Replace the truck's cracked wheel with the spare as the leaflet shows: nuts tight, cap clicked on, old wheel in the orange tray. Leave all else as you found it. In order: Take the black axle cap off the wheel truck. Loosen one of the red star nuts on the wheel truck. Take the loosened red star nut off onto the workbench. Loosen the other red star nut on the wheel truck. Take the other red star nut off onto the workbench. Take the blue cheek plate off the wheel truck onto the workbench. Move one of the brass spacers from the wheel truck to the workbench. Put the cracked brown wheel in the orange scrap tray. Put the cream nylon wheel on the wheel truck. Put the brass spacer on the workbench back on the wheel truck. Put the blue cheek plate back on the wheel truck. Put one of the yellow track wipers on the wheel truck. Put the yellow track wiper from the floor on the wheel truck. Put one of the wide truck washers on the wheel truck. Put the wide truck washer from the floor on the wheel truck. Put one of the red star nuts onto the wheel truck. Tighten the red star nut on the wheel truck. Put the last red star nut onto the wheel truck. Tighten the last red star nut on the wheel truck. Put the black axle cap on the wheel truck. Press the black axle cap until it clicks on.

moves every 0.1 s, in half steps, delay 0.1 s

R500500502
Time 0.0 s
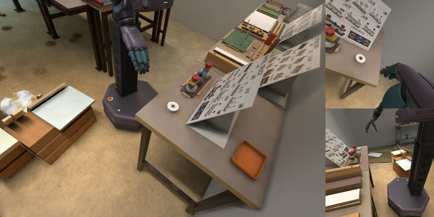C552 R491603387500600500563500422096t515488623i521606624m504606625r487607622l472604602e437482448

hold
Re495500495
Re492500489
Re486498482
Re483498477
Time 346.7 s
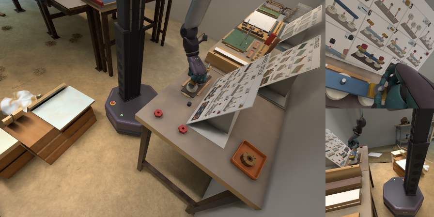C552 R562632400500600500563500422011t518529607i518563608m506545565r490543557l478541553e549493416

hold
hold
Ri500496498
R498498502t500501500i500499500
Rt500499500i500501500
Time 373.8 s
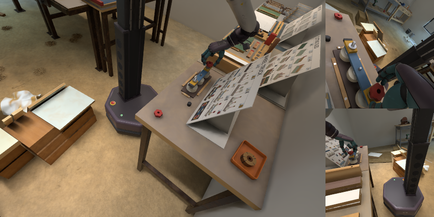C552 R587624433500600500400500503040t515519625i523574626m506574626r490540566l478539559e549520411

R496498499t500503499i500498499m500498499
Rt500512497i499494498m500494497r500501498l501500498
Rt501520494i499489497m500490495r500500497
Rt502524493i499488497m500489495l501500497
R498498500500506500500t502524493i499488497m500488496r500500497
R498498500500544498500r500500497l501500498e480518483
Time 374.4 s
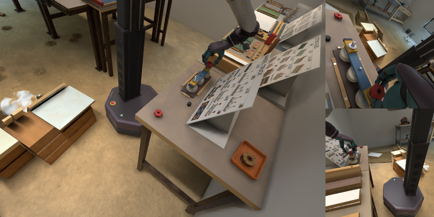C552 R587624433500600500400500503031t516522624i524568625m506569625r490540564l479539557e549520411

R498498500500590498500i498488497r500500497l500500498
R498500502500626498500r500500497l500500498
R498500500500642500500e411524443
R498498500500646500500r500501497l500501498
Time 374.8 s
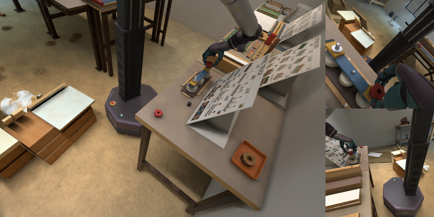C552 R587624433500600500410500543031t515523624i524568625m507569625r490540560l479539554e543523406

R498498500502648498500
R498498500500648498500e375498443
R498498500500648498500r500501498l500501498
R498498500500648498500
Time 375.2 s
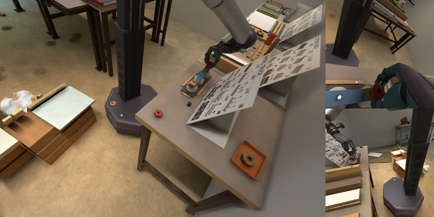C552 R587624433500600499473501596031t515523624i524568625m507569625r490541558l478540553e525524396

R498498500500648498500
R498498500500644498500t503523494r500502499l500501500
R498500502500640498500
R497500504500636498500
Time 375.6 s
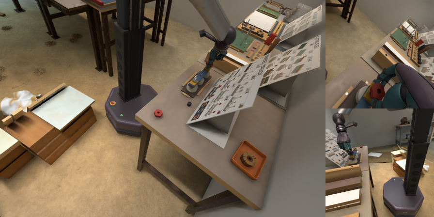C552 R587624433499600499556501583031t515523624i524568625m507569625r490542556l478542551e509516391

R497500504500636498500e630368565
R498498502500638498500t504524493
R498498498498642500500
R496498497496644501500
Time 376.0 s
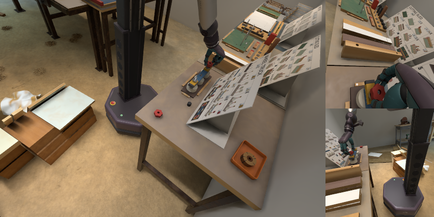C552 R587624433500600502598500517031t513522624i524566625m506568625r490543556l478542551e524496399

R494498497494646501500t507525493i499490497e621498582
R494498497496646501500
R494500499495648503500
R494500501497648504500e564542544
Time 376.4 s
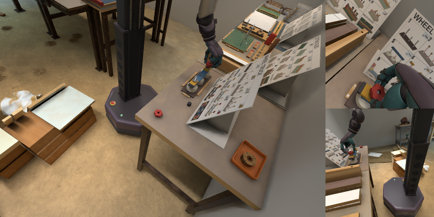C552 R587624432501600501578500437031t516521624i524567625m506568625r490543556l478542551e545494412

R495498503497648504500
R495500503500646502500
R495500503500646502500e523562507
R497498504500646502500
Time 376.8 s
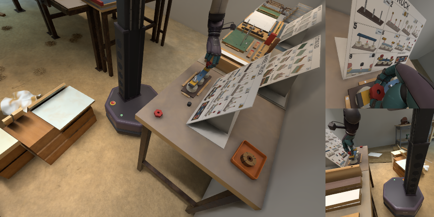C552 R587624432501600500502500400031t516521624i524567625m506568625r490543556l478542551e554501418

R497498504500648502500
R497498504502648502500
R498500502502648500500
R500500502502648500500
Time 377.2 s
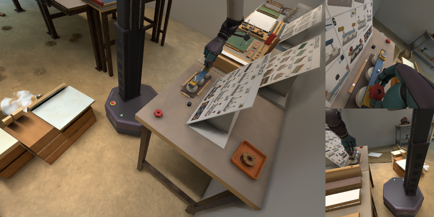C552 R587624432500600499425500434031t517522624i524567625m506568625r490543556l478542551e555511417

R500500502500648500500
R500498500500648500500
R500498500500646500500
R498498500502646498500
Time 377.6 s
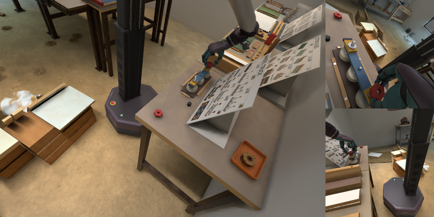C552 R587624433500600499401500514031t517522624i524568625m506568625r490543556l478542551e549519411

R498498500502648498500
R498498498500648498500t502524493
R498498498500648498500
R498498498500648498500
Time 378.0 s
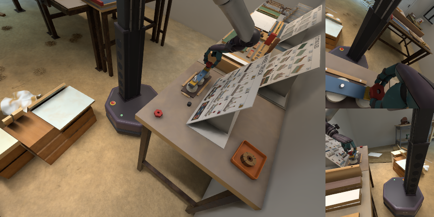C552 R587624433500600499446500584031t517522624i524568625m506568625r490543556l478542551e534522400

R498498498500648498500
R496500497500650498500e380478464
R498500498500648498500
R498500500500646498500
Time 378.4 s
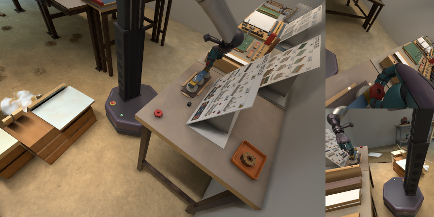C552 R587624433499600499530501596031t516523624i524568625m506569625r490543556l478542551e514518393

R496500501500638498500
R496498501500620498500
R496498499500580498500
R496498499498540498500
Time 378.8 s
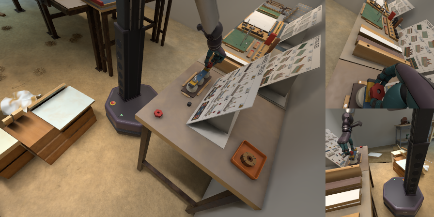C552 R587624433499600500590501544031t516522624i524568625m506569625r490543556l478542551e516503395

hold
hold
hold
R496498499t502521494i498489497m499489496e507494505
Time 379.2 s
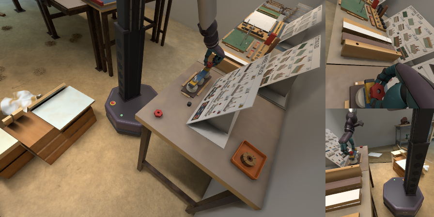C552 R587624433500600500596500528031t516523624i524568625m506569625r490543556l478542551e521498398

R496496501500494500500t501510498i499495499m500495499e498498500
R495496503500460500500t500499500i500501500m500501500
R497498504500424500500t500497500i500502500m500503500
R496498499500394500500t500496500i500504500m500504500e380650450
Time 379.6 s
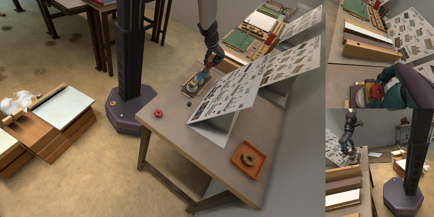C552 R587624433500600500594500534033t516521624i524569625m506569626r490543556l478542551e520498397

R497496492498378500500t500492500i500510500m500510500r500499502l500499501
R499496492500368500500t499493500r500498506l501498505
R500496498502360500500t499497500m500505500r500499505l500499503
R500498502502354500500r500499503l501499505
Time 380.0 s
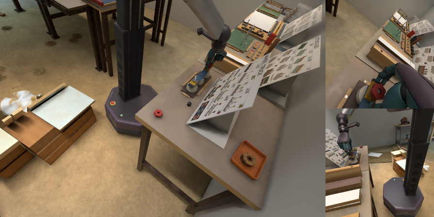C552 R586624433500600499553501585049t516514624i524577625m506579626r490542558l478541553e505521391

R499498504502352500500r500498504l500500503
R499498504502350500500t500501500l500500502
R499498504502350502500l500500502
R499498504500350502500r500500502
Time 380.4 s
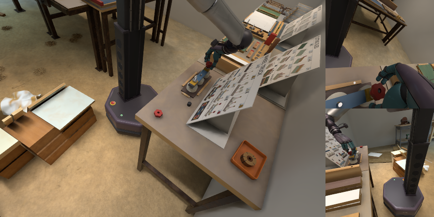C552 R586624432501600499470501595051t515514624i524579625m506580626r490540564l478540557e522529395

R500496502500352502500r500501502l501499502
R500498502498352502500
R500498502498350502500
R499498504498350502500
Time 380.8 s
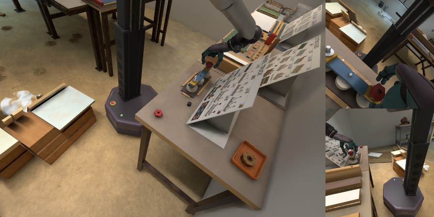C552 R586624432501600500408501539050t515514624i524579625m506580626r490540566l479539560e541527405

R500498502498350502500
R500498502500350502500
R500498502500350500500
R497498504500350500500
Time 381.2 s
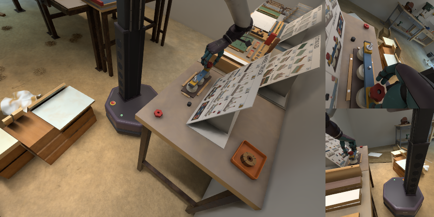C552 R587624432500600500411500454050t515514624i524579625m506580626r490540566l479539560e550520412

R497498504498352500500
R497498504498352500500
R497498504498352500500e484436496
R495498503500352500500
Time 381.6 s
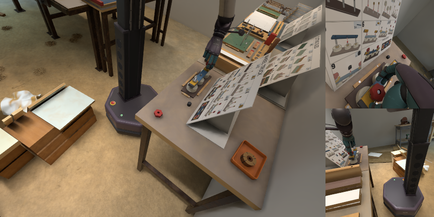C552 R587624432500600500479500402050t515514624i524579625m506580626r490540566l479539560e552509414

R495498503500352500500
R495498503500352500500e444446468
R493498503500352500500
R493498503502352500500
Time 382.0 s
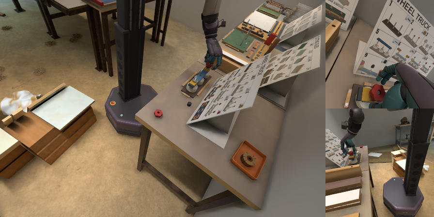C552 R588624432500600499562499422050t515514624i524579625m506580626r490540566l479539560e546498412

R493500503502352500500e396486438
R492500501502352500500
R490500499500354500500
R491500495500356500500e348600419
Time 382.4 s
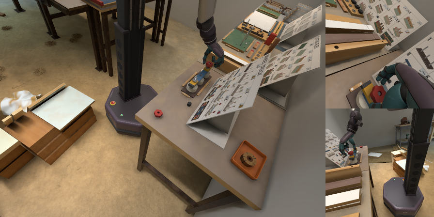C552 R588624434500600500600500497050t515514624i524579625m506580626r490540566l479539560e531494403

R492500489498360500500e372628437
R496498487500360498500e423630462
R497496490502358498500e488612486
R499496496504366501500
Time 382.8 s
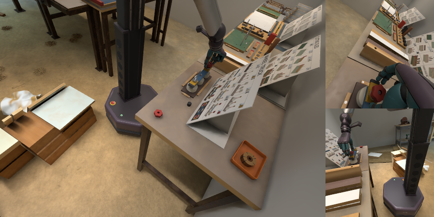C552 R587625433500600498568502573050t515514624i524579625m506580626r490540566l479539560e510511392

R500496498504406503500
hold
hold
hold
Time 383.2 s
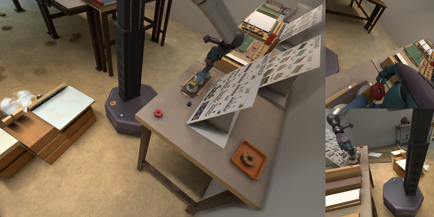C552 R587625432500600499513501599050t515514624i524579625m506580626r490540566l479539560e516521393

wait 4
R500498502
hold
hold
hold
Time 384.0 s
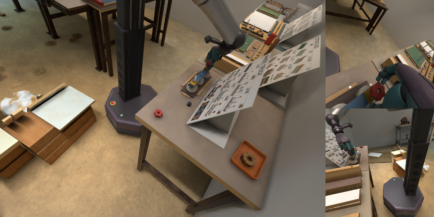C552 R587624433499600500513500599050t515514624i524579625m506580626r490540566l479539560e516522393

Rt500507500i500493500m500492499
Rt500512500i500488500m500487499
Rt500512500i499488500m500487500
Rt500510500i499494500m500495500
Rt500505499i499497499m500498499
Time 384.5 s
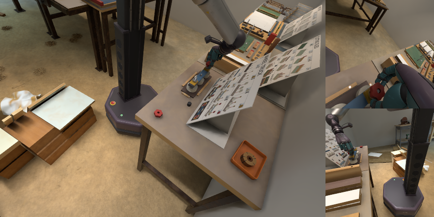C552 R587624433500600500513500599033t515522625i524570626m506570626r490540566l479539560e517522393

Rt501515496i499493498m500494497r500500497l500500498
Rt502524492i499488496m500489495
R498500502t502525492i498487496m499488495r500500497l501500497
R498498502500510498500t503526492i498485496m499486495r500500497
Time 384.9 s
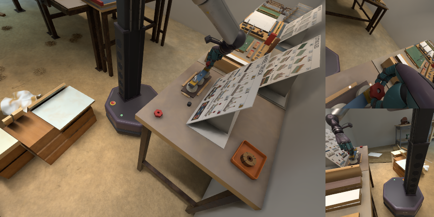C552 R587624433500600500513500599031t515523624i524569625m506569625r490540564l479539558e517522393

R498498502500550498500l501500498
R498498502500596500500m500487496r500500497l500500498
R496498501500626500500m500488496l500500498
R497498504500636500500r499500497l500500498
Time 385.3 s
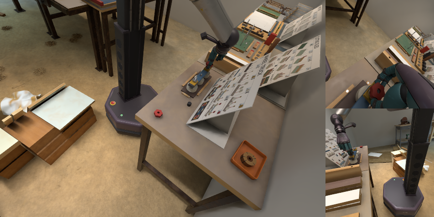C552 R587624433499600500545501589031t515523624i524569625m506568625r491540560l479539555e512519392

R497498506500638498500
R497498506502638498500i498487497r500501498l500501498
R497498504500640498500e641402575
R498498502500642500500
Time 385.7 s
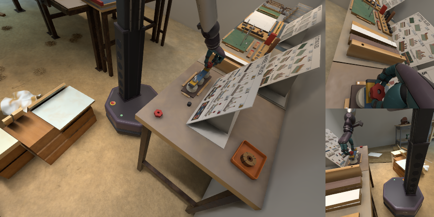C552 R587625433500600501596500530031t512522624i524567625m506568625r490540558l479540553e517501395

R498498500496644501500t507528492i499489497r499501499l500501499e634474580
R496498499496644501500
R496498501496644501500
R496498501498644502500t507528492r500501499l500501499e581534552
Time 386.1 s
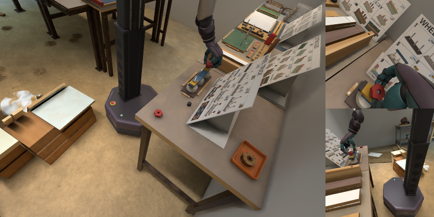C552 R587624433501600501585500448031t513522624i524567625m506568625r490541557l478541552e539495407

R497498504498644502500
R497498504500644502500e550554530
R497498504500644502500
R499498504500644502500
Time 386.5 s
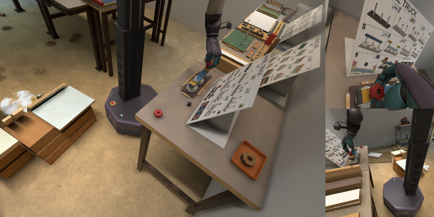C552 R587624432501600500518500402031t515522624i524568625m506567625r490542556l478542551e550501415

R499498504500644502500
R499498504502644502500e507566497
R499498504502644500500
R499498504502644500500
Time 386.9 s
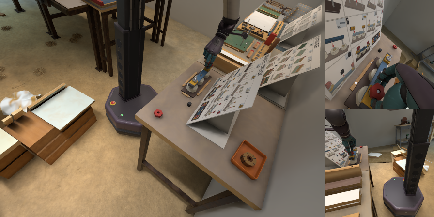C552 R586625433500600499438499421031t515522624i524568625m506568625r490542556l478542551e554511416

R500498502500646500500
R502500502500646500500
R500500500502646498500
R500498500502644498500
